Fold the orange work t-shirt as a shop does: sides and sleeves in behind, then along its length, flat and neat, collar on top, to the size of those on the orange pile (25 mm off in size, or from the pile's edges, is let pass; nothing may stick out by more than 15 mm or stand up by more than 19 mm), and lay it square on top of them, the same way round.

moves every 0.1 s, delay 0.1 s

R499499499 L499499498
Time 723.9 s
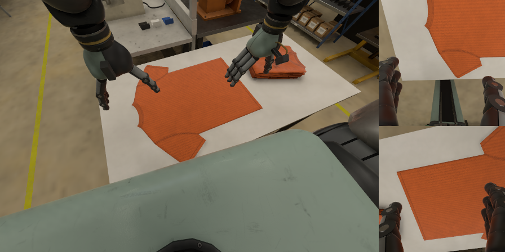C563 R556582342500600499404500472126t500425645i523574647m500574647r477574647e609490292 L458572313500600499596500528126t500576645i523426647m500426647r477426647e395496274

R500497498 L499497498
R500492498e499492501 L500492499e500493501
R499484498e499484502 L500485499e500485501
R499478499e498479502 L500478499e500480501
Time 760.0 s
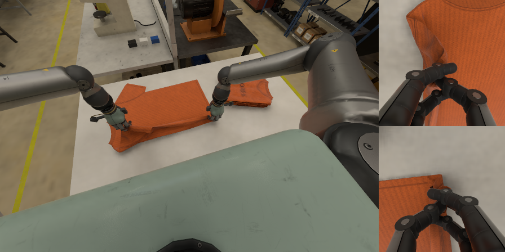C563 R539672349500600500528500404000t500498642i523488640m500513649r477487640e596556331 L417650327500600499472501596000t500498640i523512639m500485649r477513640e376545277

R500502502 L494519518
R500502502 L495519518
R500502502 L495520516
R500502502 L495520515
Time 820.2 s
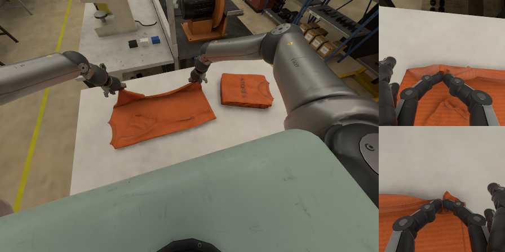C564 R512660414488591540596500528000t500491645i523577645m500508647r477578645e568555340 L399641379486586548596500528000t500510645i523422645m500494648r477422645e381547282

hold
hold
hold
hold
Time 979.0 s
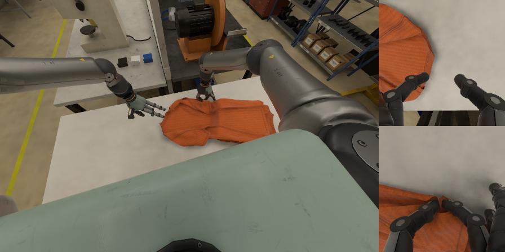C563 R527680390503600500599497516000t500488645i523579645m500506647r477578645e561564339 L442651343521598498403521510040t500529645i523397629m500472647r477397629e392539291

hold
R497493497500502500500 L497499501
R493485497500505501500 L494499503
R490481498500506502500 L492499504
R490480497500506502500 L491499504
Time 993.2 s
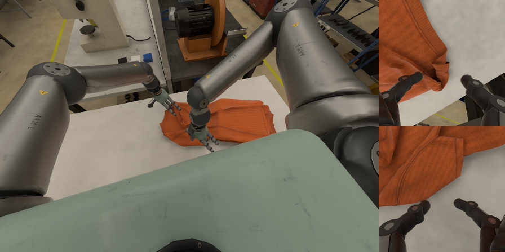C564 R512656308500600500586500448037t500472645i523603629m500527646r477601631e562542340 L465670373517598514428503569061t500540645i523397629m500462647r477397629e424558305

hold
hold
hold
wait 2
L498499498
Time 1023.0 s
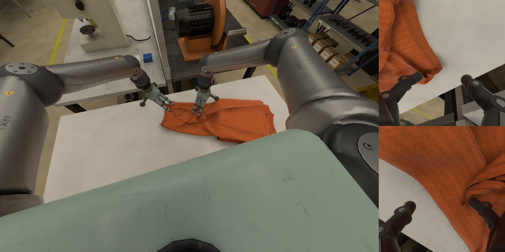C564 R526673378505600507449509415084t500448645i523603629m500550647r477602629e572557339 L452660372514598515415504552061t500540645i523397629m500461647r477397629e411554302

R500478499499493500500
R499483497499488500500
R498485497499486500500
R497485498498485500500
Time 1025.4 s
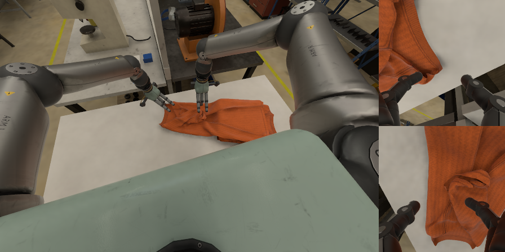C564 R518655374500600500509500400069t500457645i523603629m500543647r477602629e572544339 L452661372514598515415504552061t500540645i523397629m500461647r477397629e411554302

R501500496500515500500t500505500m500488500
R500500496500515500500t500508500m500488500
R500501495500515500500t500510500m500489500
R501501494500516500500t500512500m500494500e499503500 Le503502501
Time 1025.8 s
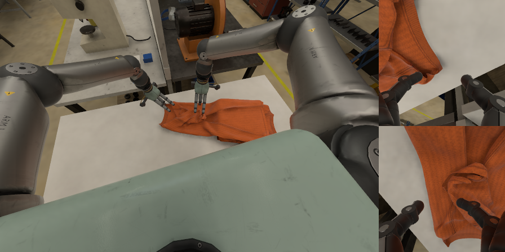C564 R519656372500600500487500401049t500463645i523603629m500529647r477602629e574545339 L452661372514598515415504552061t500540645i523397629m500461647r477397629e411554302

R501501494500517500500t500502499m500497499
R501501495500518500500t500508498i500498502m500487496r500498501
R501502494500518500500t500503500i500499500m500499500r500500499
R501501495500518500500t500505500r500501499
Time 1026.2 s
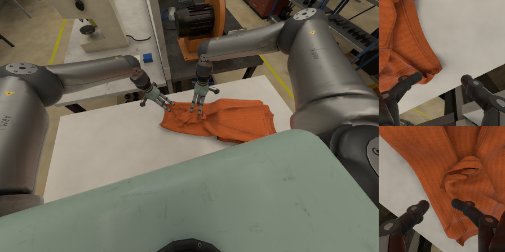C564 R520657370500600500459500409028t500472644i523602630m500518645r477601631e576548339 L452661372514598515415504552061t500540645i523397629m500461647r477397629e411554302

R501502494500518500500t500501500i500501499m500502501
R500502494500518500500t500507498i500501499m500489497r500498502
R500502494500518500500t500502500i500504496m500501500r500500501
R501502494500519500500m500504501
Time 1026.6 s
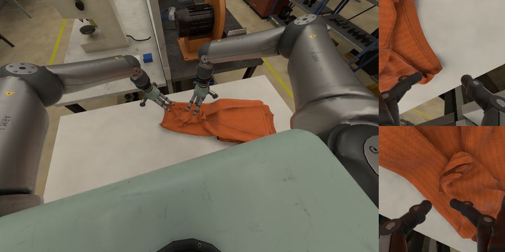C564 R520658369500600500438500421025t500475644i523599632m500518646r477603629e577550338 L452661372514598515415504552061t500540645i523397629m500461647r477397629e411554302

R501502494500519500500i500504496
R501502494500519500500
R500503493500518500500e499504500
R500503493500517500500
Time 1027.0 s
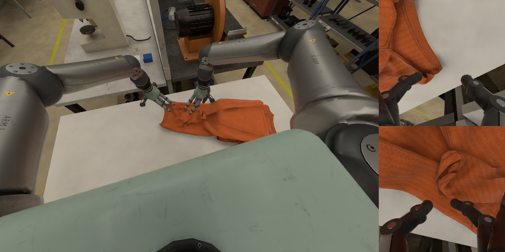C564 R520660366500600500416500445027t500476645i523598633m500522647r477602630e579553338 L452661372514598515415504552061t500540645i523397629m500461647r477397629e411554302

R500503494500518500500
R501503494500518500500i500504496
R501504493500517500500
R500504493500517500500
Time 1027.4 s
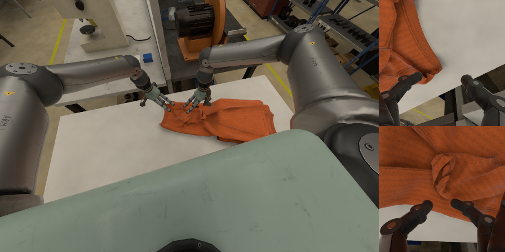C564 R520661364500600500406500466027t500476645i523598633m500522647r477601630e580554337 L452660372514598515415504552061t500540645i523397629m500461647r477397629e411554302

R500505494500516500500
R501506495500515500500i500504496
R501507495500514500500
R500507495501514500500
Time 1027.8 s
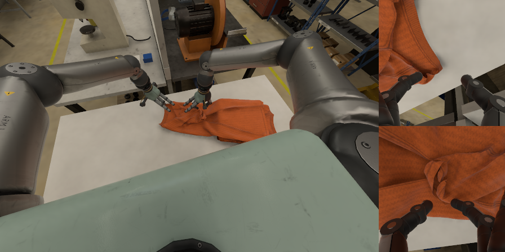C564 R521664362500600499401500490027t500476645i523598633m500522647r477601630e581558337 L452660372514598515415504552061t500540645i523397629m500461647r477397629e411554302

R500509495501513501500
R500512496500512502500i500504496
R500517496500511502500
R500520497500510502500e499511498
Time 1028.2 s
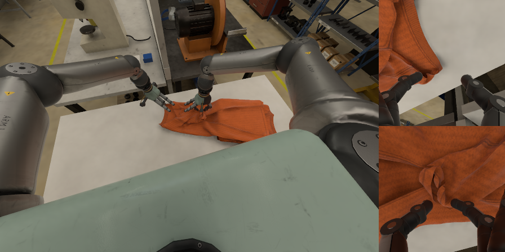C564 R521668361499600500400499510027t500476645i523598633m500522647r477601630e582561336 L452660372514598515415504552061t500540645i523397629m500461647r477397629e411554302

R500513497500506502500
Ri500504496
hold
hold
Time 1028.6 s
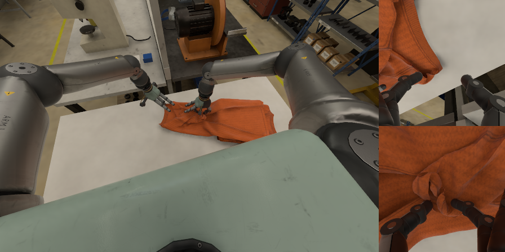C564 R521674360497600500402497520027t500476645i523597634m500522647r477601630e582564335 L452660372514598515415504552061t500540645i523397629m500461647r477397629e411554301

R500499499
Rt500502500i500505495m500498500
Rt500504500m500495500
R500500499t500504500
Rt500504500m500495500
R499500498t500504500m500495500
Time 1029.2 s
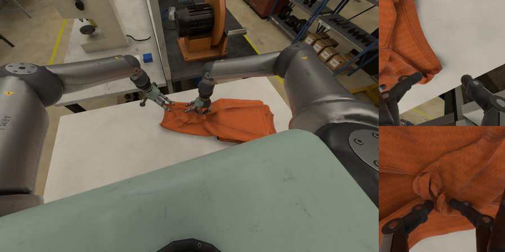C564 R521674360497600500402497519020t500480645i523598633m500518647r477601630e582564335 L452660372514598515415504552061t500540645i523397629m500461647r477397629e411554302

R499500498t500504500m500495500
R500500499t500504500m500495500
R500500499t500504500m500495500
Rt500504500m500495500
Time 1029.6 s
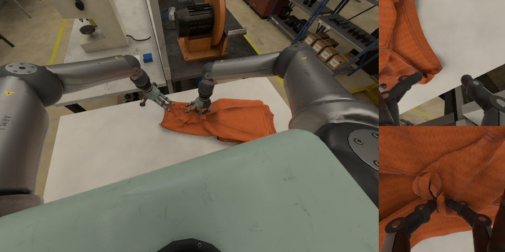C564 R521675360497600500402497519010t500484645i523598633m500512647r477601630e582565335 L452660372514598515415504552061t500540645i523397629m500461647r477397629e411554302

Rt500504500m500495500
Rt500504501m500495500
Rt500504501m500495500
Rt500505500m500494500
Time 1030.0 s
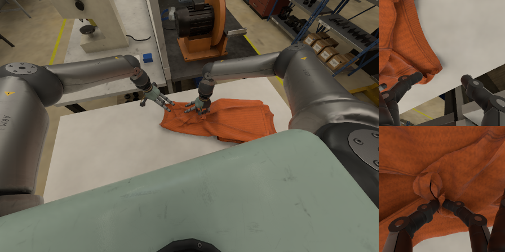C564 R521675360497600500402497519002t500488645i523598633m500507647r477601630e582565335 L452660372514598515415504552061t500540645i523397629m500461647r477397629e411554302

Rt500506499m500494499
Rt500507499m500493499
Rt500504498m500493497
Rt500509496i500503497m500485493r500499501
Rt500514494i500499500m500477488r500496503
Rt500516493i500497503m500475487r500493506
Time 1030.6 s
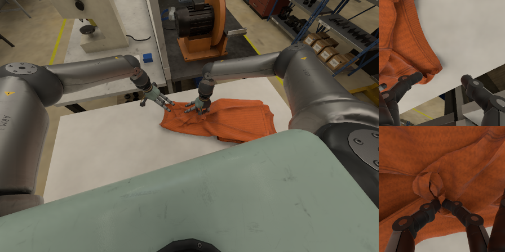C564 R521675360497600500402497519000t500490646i523597634m500506648r477601631e582565335 L452660372514598515415504552061t500540645i523397629m500461647r477397629e411554302

Ri500496503r500493505
Ri500496502r500494505
Ri500496502m500475486r500493505
Ri500494504r500493504
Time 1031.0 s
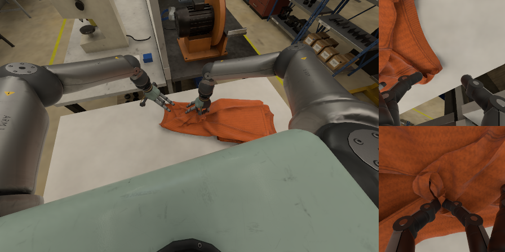C564 R521675360497600500402497519000t500490646i523590639m500506649r477592638e582565335 L452660372514598515415504552061t500540645i523397629m500461647r477397629e411554302

R499494498500499499500i500493504r500495503
R497489496500498499500i500493504r500496502
R494485495500498499500r500494503
R493483494500498498500i500496502
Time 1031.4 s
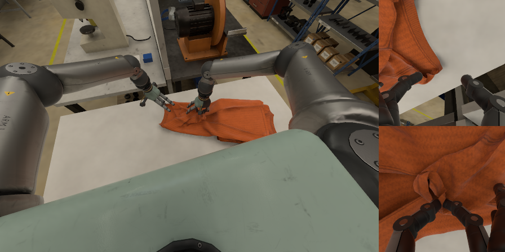C564 R520672359498600500402498517000t500490646i523584643m500506649r477586641e582564335 L452660372514598515415504552061t500540645i523397629m500461647r477397629e411554302

R492480493500497498500i500496502r500495503
R493481492500496498500r500495502
R492481491500495499500i500497501
R491481490500495499500r500498501
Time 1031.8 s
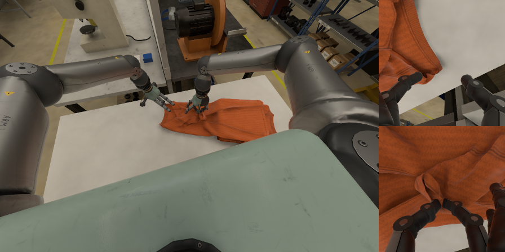C564 R517664357500600500401500513000t500491646i523580644m500506649r477579645e580560336 L452660372514598515415504552061t500540645i523397629m500461647r477397629e411554302

R491480489500494500500r500499500
R490481489500494500500
R491482488500494500500e493489503
R490483487500494500500e490484504
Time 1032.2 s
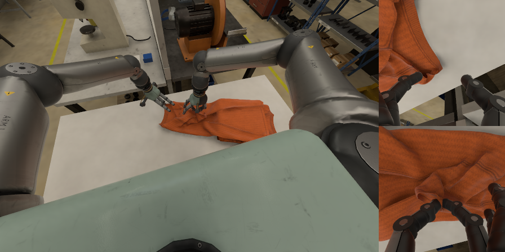C564 R513656352500600500400500504000t500490646i523578645m500506649r477577645e579557337 L452660372514598515415504552061t500540645i523397629m500461647r477397629e411554302

R490484487500495500500e489483504
R490485488500495500500e491487503
R492487489500496500500e492490502 Le504499502
R493489489499496500500e491490503
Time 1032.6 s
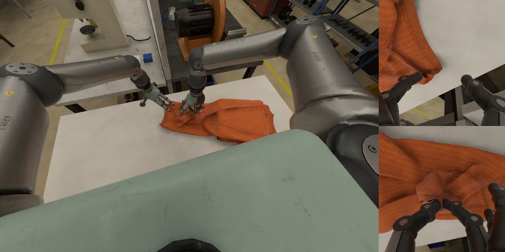C564 R509650348500600500400500496000t500490646i523578645m500506649r477577645e576550338 L452660372514598515415505552061t500540645i523397629m500461647r477397629e411554302

R495493493e493491502
R498498496
hold
hold
